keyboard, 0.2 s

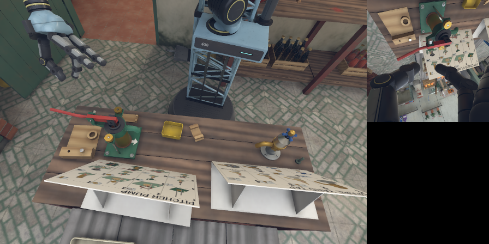R -361 447 443, 22 79 -57, 94 -33 -10, 31, tips 0 -29 175, 30 123 159, 0 26 178, -30 124 157. Base. Camera 780, 4 86 51, 100 -5 0

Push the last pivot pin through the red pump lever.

> a14 r16 s10 i2 e7 j1
